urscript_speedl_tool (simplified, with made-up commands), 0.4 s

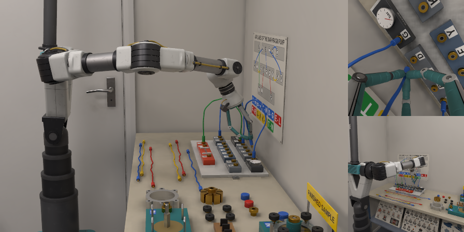R 300 473 1784, 44 90 5, -43 16 89, 2, tips 0 -9 199, 5 3 198, -6 4 199. Base. Camera 583, 0 21 98, 100 0 0

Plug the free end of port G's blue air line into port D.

speedl(in_tool([0.000, 0.001, 0.003, 0.00, 0.01, 0.00]), a=5)
rq_move(255)
set_thumb([0.000, 0.000, 0.000])
set_index([0.000, 0.000, 0.000])
set_middle([0.000, 0.000, 0.000])
set_base([0.000, 0.000, 0.000])
